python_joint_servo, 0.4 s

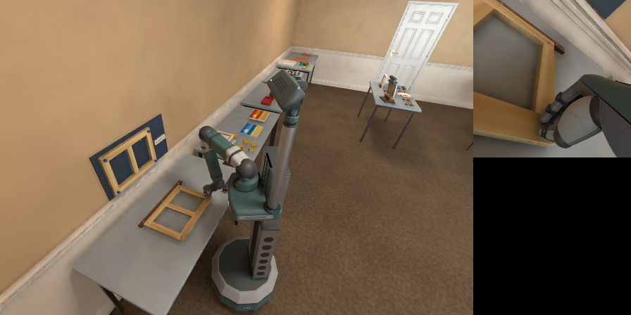R joints 50 72 131 -61 0, 291 -252 38, 0 0 -100, 65 -76 0, 6, tips 15 35 124, 22 52 124, 3 61 126. Torso joints 786. Base. Camera 206 870 1268, -8 -79 -61, -100 7 4
arm.servo_j([0.874, 1.264, 2.287, -1.057, -0.005])
arm.gripper.move(0.006)
arm.move_thumb(0.015, 0.035, 0.124)
arm.move_index(0.022, 0.052, 0.124)
arm.move_middle(0.003, 0.061, 0.126)
torso.move(0.786)
base.move(0.000, 0.000, 0.000)

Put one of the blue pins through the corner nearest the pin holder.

arm.servo_j([0.874, 1.266, 2.286, -1.057, -0.006])
arm.gripper.move(0.028)
arm.move_thumb(0.015, 0.025, 0.124)
arm.move_index(0.022, 0.068, 0.125)
arm.move_middle(0.004, 0.069, 0.125)
